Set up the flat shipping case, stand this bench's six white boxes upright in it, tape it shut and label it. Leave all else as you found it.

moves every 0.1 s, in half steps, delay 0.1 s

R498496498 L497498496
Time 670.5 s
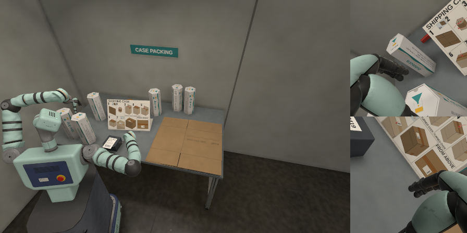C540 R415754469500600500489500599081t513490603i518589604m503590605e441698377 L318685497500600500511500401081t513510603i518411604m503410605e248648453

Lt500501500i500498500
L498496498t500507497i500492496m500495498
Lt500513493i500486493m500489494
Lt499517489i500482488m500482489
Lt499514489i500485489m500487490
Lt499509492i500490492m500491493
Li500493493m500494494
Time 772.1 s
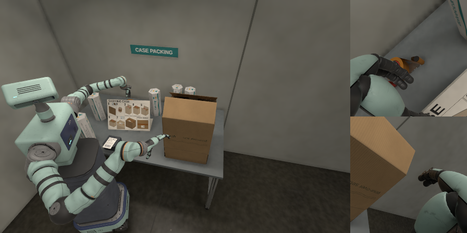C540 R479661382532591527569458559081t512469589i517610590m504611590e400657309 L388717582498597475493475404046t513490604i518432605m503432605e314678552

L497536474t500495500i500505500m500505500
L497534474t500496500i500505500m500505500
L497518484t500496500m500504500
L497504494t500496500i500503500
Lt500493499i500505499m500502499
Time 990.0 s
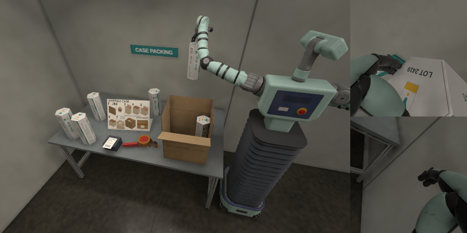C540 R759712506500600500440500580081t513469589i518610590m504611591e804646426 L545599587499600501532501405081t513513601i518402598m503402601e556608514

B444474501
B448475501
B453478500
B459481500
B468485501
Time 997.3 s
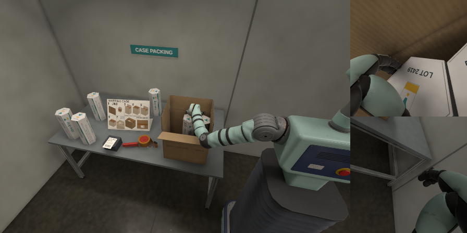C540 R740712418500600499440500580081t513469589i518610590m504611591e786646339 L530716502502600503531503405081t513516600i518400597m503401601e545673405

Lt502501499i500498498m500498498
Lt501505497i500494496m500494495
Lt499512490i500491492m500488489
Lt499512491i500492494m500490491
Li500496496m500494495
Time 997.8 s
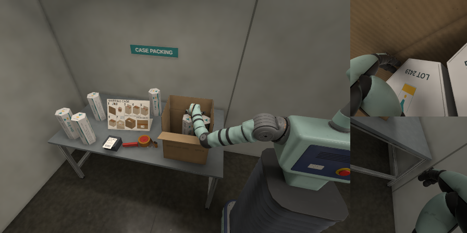C540 R740712418500600499440500580081t513469589i518610590m504611591e786646339 L531716502502600503531502405081t513527593i518393591m503390591e545673405

Lt500504496i500496497m500499499
Lt500502498
Li500496498
hold
Li501496498
L500498502i501496497
L500490502i501496496
L498454500i501495496
L496414499i502495496
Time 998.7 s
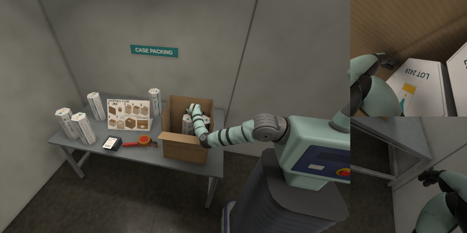C540 R740712418500600499440500580081t513469589i518610590m504611591e786646339 L530714501502600503531502405081t513531589i517391590m503389590e544672405

L495396495
L492392491
L490392492e474462505
L488394492500500500500i500501501e477460508
L488394492i499503502
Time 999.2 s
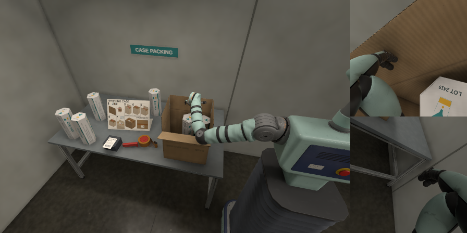C540 R740712418500600499440500580081t513469589i518610590m504611591e786647339 L528687500502600504531503405081t513531589i519386587m503389590e537662406

L488396490
L485406486500498500500i499502502
L481418483500492500500
L476438480500486500500
L469458475500480500500
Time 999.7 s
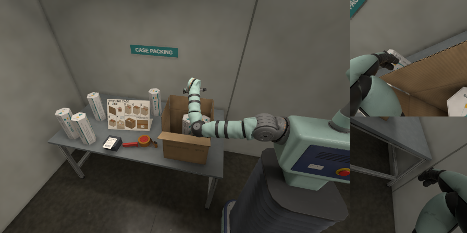C540 R740712418500600499440500580081t513469589i518610590m504611591e786646339 L523662497501600504535503407081t513531589i518389590m503389590e531649406

L462480470498474498500
L455494466498468500500
L453502464498466500500e496506478
L453506464498466500500e496506480
L453510464498464500500
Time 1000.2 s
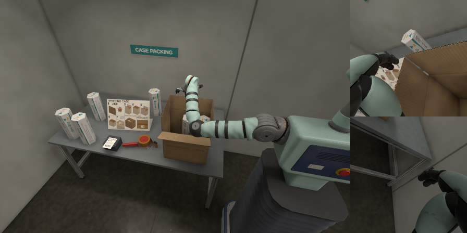C540 R740712418500600499440500580081t513469589i518610590m504611591e786646339 L512659488501600503560502420081t513531589i518390590m503389590e529647400

L454508462498464500500
L454508462498464500500
L453508464500464502500
L453508464500466502500
L453506464498466500500
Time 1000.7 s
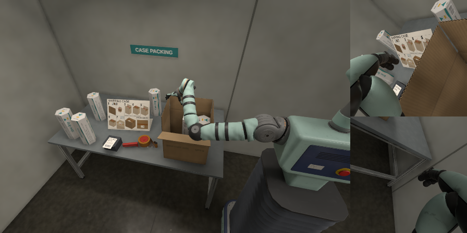C540 R740712418500600499440500580081t513469589i518610590m504611591e786646339 L498662478500600503583502445081t513531589i518390590m503389590e528648395

L455506464498464500500
L455508464498464500500
L455508464498464500500
L453506464498464500500
L453506464498466500500
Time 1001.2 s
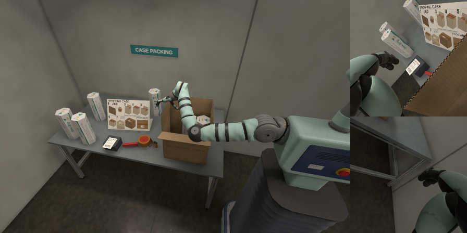C540 R740712418500600499440500580081t513469589i518610590m504611591e786646339 L485665468500600502597500476081t513531589i518390590m503389590e527646394

L455508464498466502500
L455508464498464502500
L457506467498466500500
L474502478498480500500
hold
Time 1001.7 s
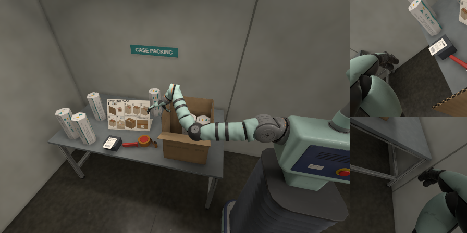C540 R740712418500600499440500580081t513469589i518610590m504611591e786646339 L472668459500600501600500508081t513531589i518390590m503389590e527645395

hold
hold
hold
hold
L501496504
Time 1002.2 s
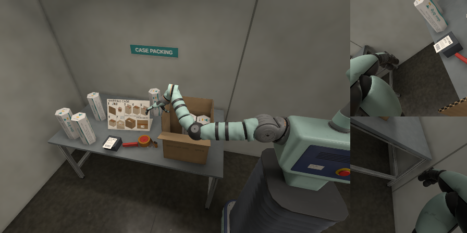C540 R740712418500600499440500580081t513469589i518610590m504611591e786646339 L472668458500600501600500508081t513531589i518390590m503389590e527645395

hold
hold
L502498500
hold
hold
B498500495
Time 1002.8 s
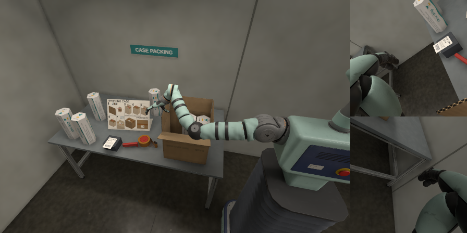C540 R740712418500600499440500580081t513469589i518610590m504611591e786646339 L472668459500600501600500508081t513531589i518390590m503389590e527645396

B494501485
B489501473
B484502461
B479503451
B475503442
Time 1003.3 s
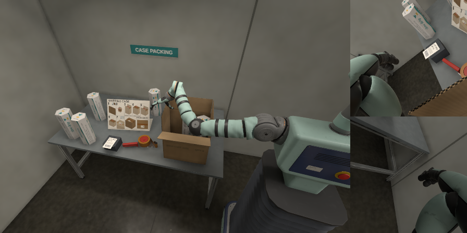C540 R744712402500600499449501586081t513469589i518610590m504611591e780646316 L482668474500600500600500496081t513531589i518390590m503389590e529645404

B473504435
B471505429
B469505425
B469504424
B469504426
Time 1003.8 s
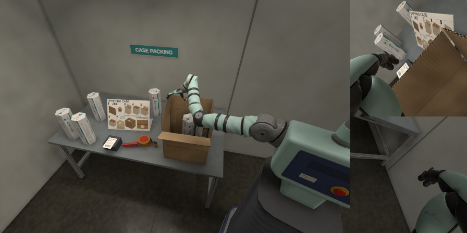C540 R743712361500600500475500597081t513469589i518610590m504611591e755646270 L511668502500600501595500470081t513531589i518390590m503389590e538645423

B470505429
B473505433
B476503440
B479502450
B483502460
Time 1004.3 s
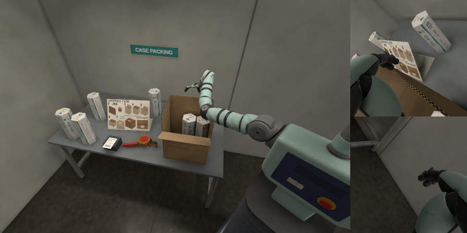C540 R733712327500600500499500600081t513469589i518610590m504611591e724646236 L542668519500600501585500448081t513531589i518390590m503389590e549645436

B488502471
B493501484
hold
B497502498
B494505497
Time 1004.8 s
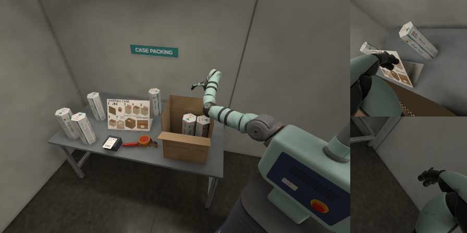C540 R730712319500600500505500600081t513469589i518610590m504611591e714646229 L550668523500600501582500442081t513531589i518390590m503389590e552645439

B490507496
B486510494
B482513491
B479515490
B476517488
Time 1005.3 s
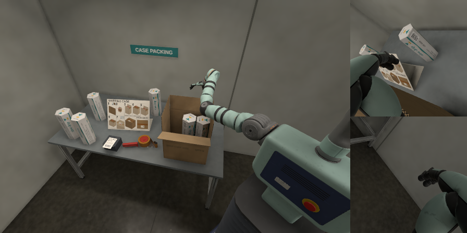C540 R719712316500600500507500600081t513469589i518610590m504611591e701646226 L545668525500600501580500440081t513531589i518390590m503389590e544645441

B472520486
B468523485
B465525483
B463527481
B460529480
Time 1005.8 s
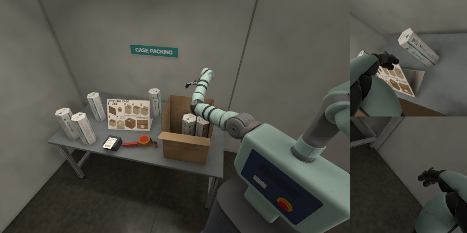C540 R696712311499600500514500599081t513469589i518610590m504611591e672646222 L535668530500600501576501435081t513531589i518390590m503389590e529645446

B456531479
B454533478
B452535476
B450536475
B448538474
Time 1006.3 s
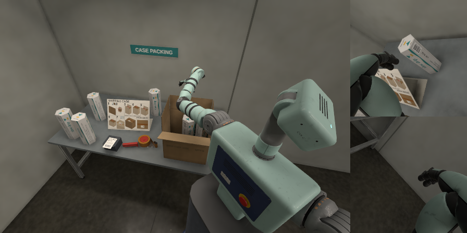C540 R662712305500600500522500597081t513469589i518610590m504611591e630646219 L521668537500600501570500429081t513531589i518390590m503389590e508645455

B446539473
B445540473
B444541472
B443542472
B442543471
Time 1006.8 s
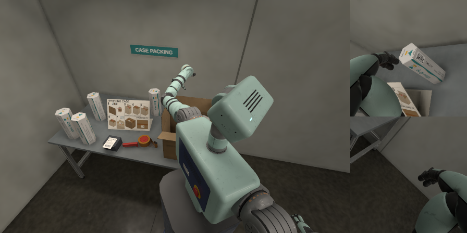C540 R621712302500600500533500595081t513469589i518610590m504611591e580646220 L505668548500600501562500422081t513531589i518390590m503389590e483645468

B441544471
B441543471
B440543470
B440544470
B441544471
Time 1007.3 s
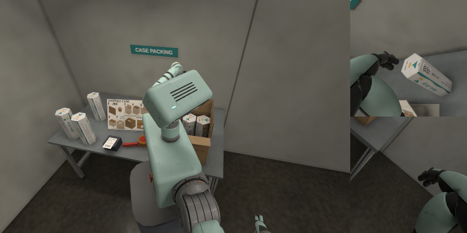C540 R576712305500600500543500590081t513469589i518610590m504611591e526646228 L490668562500600501553500415081t513531589i518390590m503389590e459645484

B442542471
B442542471
B443542472
B445540473
B447539474
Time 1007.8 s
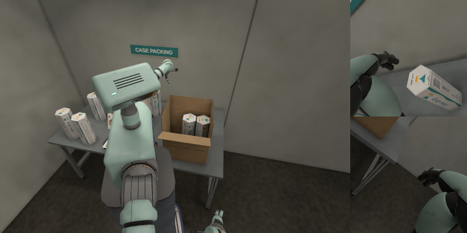C540 R534712312500600500553500585081t513469589i518610590m504611591e476646240 L476668577500600501543500410081t513531589i518390590m503389590e437645503

B448538474
B449537475
B452535476
B454533477
B457531479
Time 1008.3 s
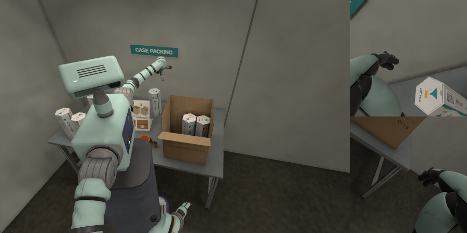C540 R498712321500600500561500579081t513469589i518610590m504611591e434646256 L466668591501600500534500406081t513531589i518390590m503389590e420645521

B459530480
B462528481
B465525483
B468522484
B471520486
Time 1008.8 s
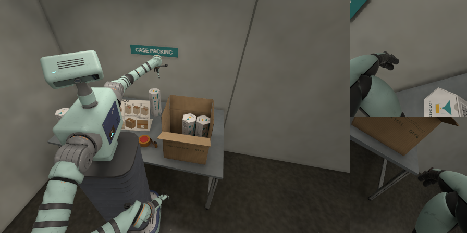C540 R472712331500600500566500575081t513469589i518610590m504611591e404646270 L459668602501600500528500404081t513531589i518390590m503389590e409645535

B475518488
B478516489
B481513491
B486510493
B490508495
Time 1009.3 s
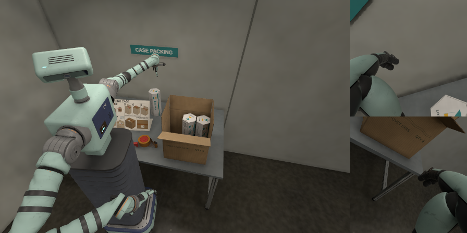C540 R458712337500600500569500572081t513469589i518610590m504611591e388646278 L456668608501600500524500403081t513531589i518390590m503389590e403645543

B493505496
B496502498
hold
hold
hold
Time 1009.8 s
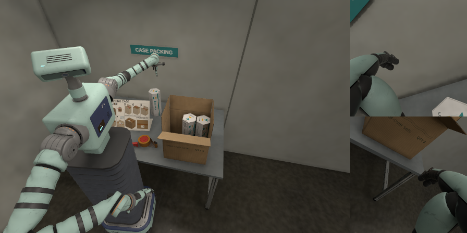C540 R456712337500600500570500572081t513469589i518610590m504611591e385646280 L456668609501600500523500403081t513531589i518390590m503389590e402645545

hold
hold
L482530501
L467564500500498500500
L465574500
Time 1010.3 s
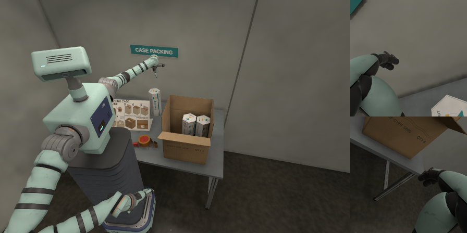C540 R457712337499600500570500572081t513469589i518610590m504611591e385646280 L453675609500600500524500403081t513531589i518390590m503389590e398649544

L469576500500498500500
L480578500
L488580500
L496580499
L500574498
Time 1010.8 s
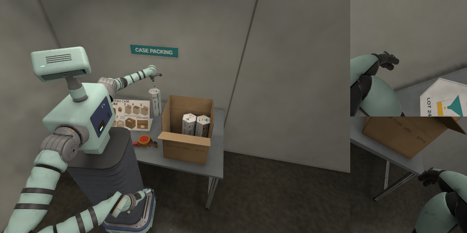C540 R456712337500600500570500572081t513469589i518610590m504611591e385646280 L448698609500600500525500403081t513531589i518390590m503389590e394657540

L500546498
hold
hold
hold
hold
hold
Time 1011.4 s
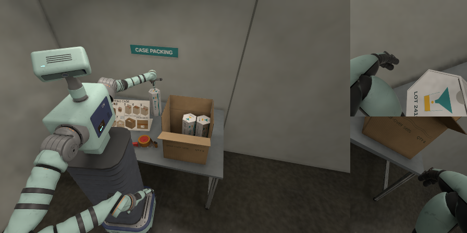C540 R456712337500600500570500572081t513469589i518610590m504611591e385646280 L448704609500600500525500403081t513531589i518390590m503389590e395660539

L502528502500498500500
L502558502
L502560498
L501546496
L501524496
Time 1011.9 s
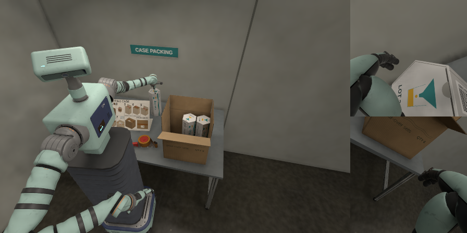C540 R456712337499600500570500572081t513469589i518610590m504611591e385646280 L448717609500600500526500403081t513531589i518390590m503389590e398663537

L499506496
hold
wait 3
L500496500
hold
L498496500
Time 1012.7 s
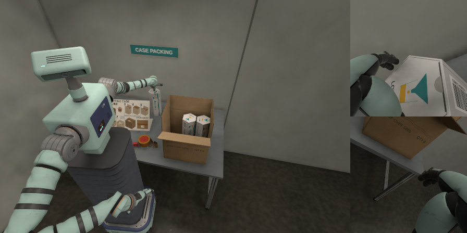C540 R456712337499600500570500572081t513469589i518610590m504611591e385646280 L448718609500600500526500403081t513531589i518390590m503389590e398664537

hold
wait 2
Lt500496505i500507505m500505505
hold
Lt500496504i500506505m500505504
Lt500497502i500505504m500506504
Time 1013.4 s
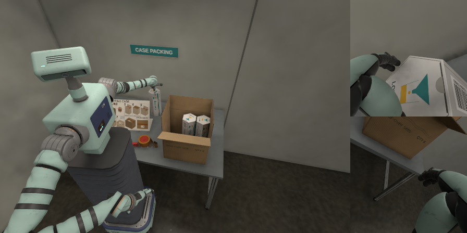C540 R456712337499600500570500572081t513469589i518610590m504611591e385646280 L448718609500600500526500403081t513528593i517395594m503393594e398664537

Li500505504m500506504
Lt500498501i500506504m500505504
Lt500497502i500502501m500505504
Lt500497502m500505503
Lt500497503m500506504
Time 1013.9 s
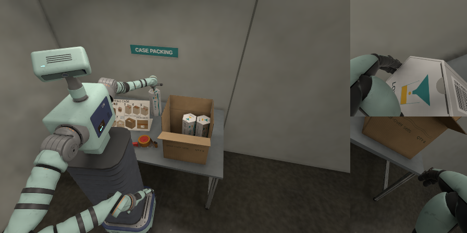C540 R456712337499600500570500572081t513469589i518610590m504611591e385646280 L448718609500600500526500403081t513524595i517400598m503400600e398664537

Lt500496503m500502501
Lm500500499
Lt500496502m500502500
Lt500491503i500507503m500508502
Lt501480506i500515506m500513504
Lt501471506i500521506m500516503
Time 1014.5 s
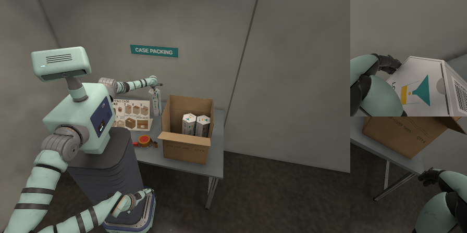C540 R456712337499600500570500572081t513469589i518610590m504611591e385646280 L448718609500600500526500403081t513518599i518403599m503404602e398664537

hold
Lt501472506m500515502
Li499517505m500515503
L502498498
hold
hold
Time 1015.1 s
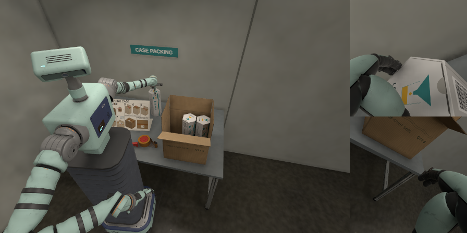C540 R456712337500600500570500572081t513469589i518610590m504611591e385646280 L448718609500600501526500403081t513516600i517404599m503405602e398664537

L502474498e489486506
L504446497500502500500
L511418492500510500500t499473505i500517505m501515502
L517398483500516500500
L520390476500518500500
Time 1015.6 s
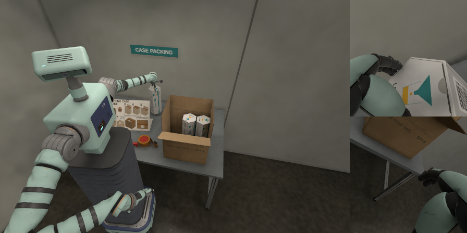C540 R457712338499600500570501572081t513469589i518610590m504611591e385646280 L450703608501600501519500402081t514516600i518405600m503405603e394659540

L522390476500520500500t498474505
L524394477500520500500
L528396476500520500500
L533400471500520500500e509462515
L537404469500518502500e515460514
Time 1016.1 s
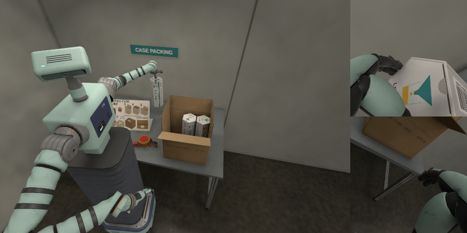C540 R456712338499600500570501572081t513469589i518610590m504611591e385646280 L458676601501600501500501400081t513516600i518404600m503405603e393650543

L540406464500516500500e523460514
L545410459500516500500
L550414454500516500500
L554416451500516500500
L556420451500514500500
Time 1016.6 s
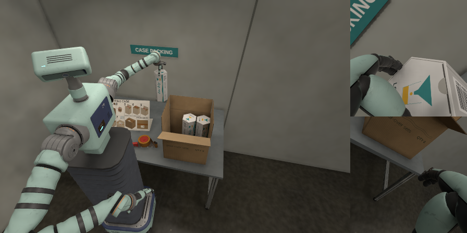C540 R457712338499600500570501572081t513469589i518610590m504611591e385646280 L471654591501600501485501401081t513516600i518404600m503405603e401639546

L558424451500514500500t498475505m501516503
L560424448500514500500
L559424446500514498500
L557422447500514498500
L558422449500514498500e544434488
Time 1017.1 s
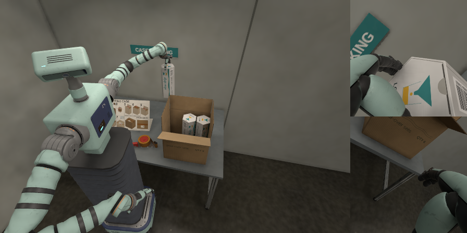C540 R457712338499600500570501572081t513469589i518610590m504611591e385647280 L487635577500600501472501404081t512517600i518405600m504405603e412620546

L556422449500514498500e556454483
L556422449500514498500e567478479
L558424451498514498500
L560424448500514498500
L559424446502514498500
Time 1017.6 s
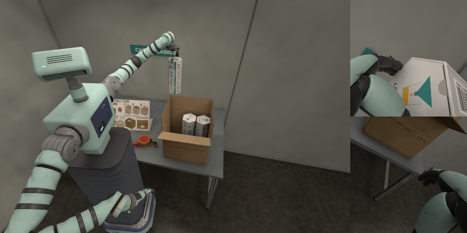C540 R457712337499600500569501572081t513469589i518610590m504611591e385647280 L504615564500600500460500408081t512517600i518405600m504406603e433613539

L559426444502514498500t501474505i499516504m499515501
L558434438500516498500
L555444435502518498500
L554460429502520498500
L555474423502522498500
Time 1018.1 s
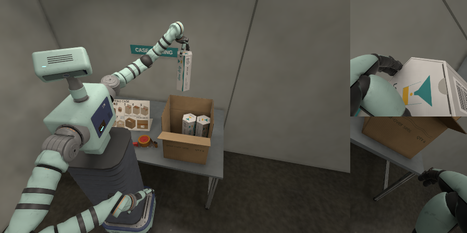C540 R457712337499600500570501572081t513469589i518610590m504611591e385646280 L521601547500600500446500416081t513516600i518405600m503405603e452606525

L556484420500524498500
L558492418500526500500m501516502
L558494416500526500500
L552494419500522498500t498476505m501517503
L529494450502514498500
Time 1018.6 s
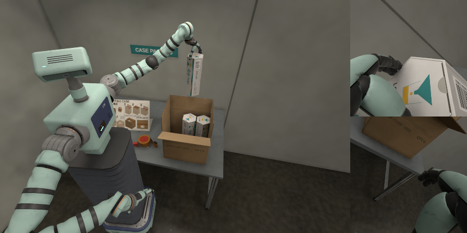C540 R457712337499600500570501572081t513469589i518610590m504611591e385646280 L537600525500600500428500430081t514516601i518404600m504405603e463603511

hold
hold
hold
hold
hold
